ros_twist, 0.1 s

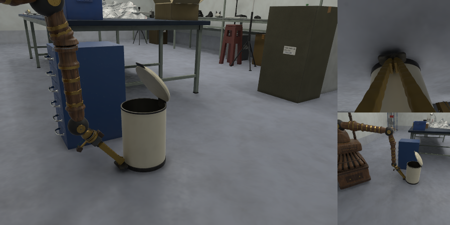R 524 816 54, 42 45 -79, -73 68 0, 0. Camera 1044 -331 809, -20 91 -36, 98 22 2

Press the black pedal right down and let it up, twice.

twist: {linear: {x: 0.000, y: 0.004, z: 0.026}, angular: {x: 0.00, y: 0.00, z: 0.00}}
gripper: {position: 0.000}
